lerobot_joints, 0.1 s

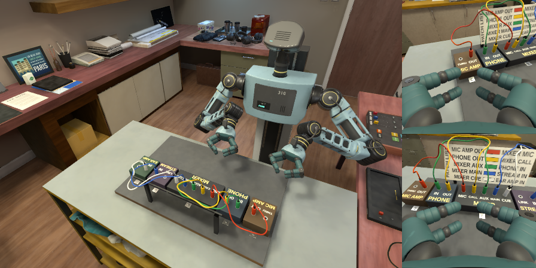R joints 29 26 -37 137 1 -91 129, 514 -108 148, 89 9 -44, 12 -99 3, 22, tips 19 -19 109, 19 19 109, -19 20 109, -19 -20 109. L joints 34 50 -37 139 22 -73 136, 514 136 148, 87 -24 -44, -28 -96 -3, 22, tips 19 19 109, 19 -19 109, -19 -19 109, -19 19 109. Torso joints 574. Base. Camera 1128 170 777, -69 -40 -61, -48 88 -4
{"right_j1.pos": 28.9, "right_j2.pos": 26.0, "right_j3.pos": -36.8, "right_j4.pos": 136.6, "right_j5.pos": 0.9, "right_j6.pos": -90.5, "right_j7.pos": 129.1, "right_grip.pos": 20, "right_thumb_x.pos": 18.5, "right_thumb_y.pos": -19.0, "right_thumb_z.pos": 108.9, "right_index_x.pos": 18.6, "right_index_y.pos": 19.4, "right_index_z.pos": 108.8, "right_middle_x.pos": -18.6, "right_middle_y.pos": 19.5, "right_middle_z.pos": 109.0, "right_ring_x.pos": -18.6, "right_ring_y.pos": -19.6, "right_ring_z.pos": 108.9, "left_j1.pos": 34.1, "left_j2.pos": 50.4, "left_j3.pos": -37.0, "left_j4.pos": 139.3, "left_j5.pos": 22.1, "left_j6.pos": -73.1, "left_j7.pos": 136.5, "left_grip.pos": 20, "left_thumb_x.pos": 18.6, "left_thumb_y.pos": 19.3, "left_thumb_z.pos": 109.2, "left_index_x.pos": 18.6, "left_index_y.pos": -19.3, "left_index_z.pos": 109.3, "left_middle_x.pos": -18.6, "left_middle_y.pos": -19.3, "left_middle_z.pos": 108.7, "left_ring_x.pos": -18.6, "left_ring_y.pos": 19.4, "left_ring_z.pos": 108.8, "t1.pos": 574.0, "forward.pos": 0.0, "left.pos": 0.0, "turn_left.pos": 0.0}

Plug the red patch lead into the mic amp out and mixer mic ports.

{"right_j1.pos": 32.3, "right_j2.pos": 25.7, "right_j3.pos": -33.0, "right_j4.pos": 140.3, "right_j5.pos": 11.4, "right_j6.pos": -101.7, "right_j7.pos": 127.0, "right_grip.pos": 20, "right_thumb_x.pos": 18.5, "right_thumb_y.pos": -19.4, "right_thumb_z.pos": 109.0, "right_index_x.pos": 18.6, "right_index_y.pos": 19.3, "right_index_z.pos": 108.8, "right_middle_x.pos": -18.6, "right_middle_y.pos": 19.8, "right_middle_z.pos": 108.7, "right_ring_x.pos": -18.6, "right_ring_y.pos": -20.2, "right_ring_z.pos": 109.0, "left_j1.pos": 38.0, "left_j2.pos": 52.0, "left_j3.pos": -33.5, "left_j4.pos": 142.5, "left_j5.pos": 34.6, "left_j6.pos": -82.5, "left_j7.pos": 135.4, "left_grip.pos": 20, "left_thumb_x.pos": 18.6, "left_thumb_y.pos": 19.3, "left_thumb_z.pos": 109.3, "left_index_x.pos": 18.6, "left_index_y.pos": -19.0, "left_index_z.pos": 108.9, "left_middle_x.pos": -18.6, "left_middle_y.pos": -19.9, "left_middle_z.pos": 108.5, "left_ring_x.pos": -18.6, "left_ring_y.pos": 19.8, "left_ring_z.pos": 109.0, "t1.pos": 574.2, "forward.pos": 0.1, "left.pos": -0.1, "turn_left.pos": 0.0}
